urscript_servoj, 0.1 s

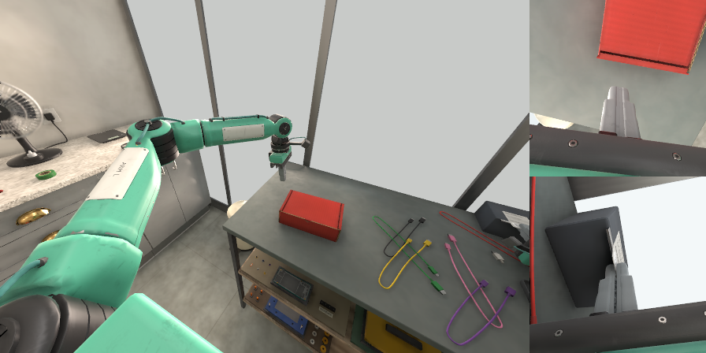R joints 70 57 -89 67 -41 -20 40, 847 -562 77, 99 -11 -10, 10 -1 99, 0. L joints 102 38 -102 80 105 -82 -48, 690 226 143, 1 -13 -99, -100 -3 0, 0. Torso joints 558. Base. Camera 135 38 547, 74 36 -57, 44 -90 0
servoj([1.2262, 1.0028, -1.5506, 1.1607, -0.7128, -0.3523, 0.7031]) # right
rq_move(254) # right
servoj([1.7845, 0.6606, -1.7766, 1.3931, 1.8410, -1.4367, -0.8409]) # left
rq_move(255) # left
set_torso([0.558])
set_base([0.000, 0.000, 0.0000])

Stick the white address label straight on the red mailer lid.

servoj([1.3297, 1.0117, -1.6572, 1.1765, -0.5189, -0.3250, 0.5705]) # right
rq_move(255) # right
set_base([0.000, 0.000, 0.0002])
